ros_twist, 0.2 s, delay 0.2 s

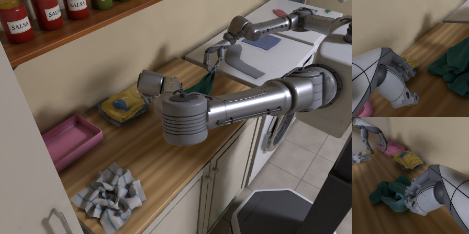R 556 2 160, -32 44 -84, 79 61 1, 0, tips 19 51 131, 27 61 136, 6 57 134, -11 54 132. L 592 342 156, -4 -21 -98, -93 36 -4, 38, tips 14 -23 134, 25 -78 135, 7 -78 136, -12 -79 131. Base. Camera -101 976 915, 50 -55 -67, -74 -67 0

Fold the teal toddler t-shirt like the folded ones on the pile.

right_twist: {linear: {x: 0.005, y: -0.079, z: -0.034}, angular: {x: 0.10, y: 0.07, z: -0.35}}
right_gripper: {position: 0.000}
right_thumb: {thumb_x: 0.000, thumb_y: 0.000, thumb_z: 0.000}
right_index: {index_x: 0.000, index_y: 0.000, index_z: 0.000}
right_middle: {middle_x: 0.000, middle_y: 0.000, middle_z: 0.000}
right_ring: {ring_x: 0.000, ring_y: 0.000, ring_z: 0.000}
left_twist: {linear: {x: -0.007, y: -0.054, z: -0.013}, angular: {x: 0.03, y: 0.03, z: 0.08}}
left_gripper: {position: 0.038}
left_thumb: {thumb_x: 0.000, thumb_y: 0.000, thumb_z: 0.000}
left_index: {index_x: 0.000, index_y: 0.000, index_z: 0.000}
left_middle: {middle_x: 0.000, middle_y: 0.000, middle_z: 0.000}
left_ring: {ring_x: 0.000, ring_y: 0.000, ring_z: 0.000}
cmd_vel: {linear: {x: 0.000, y: 0.000}, angular: {z: 0.00}}
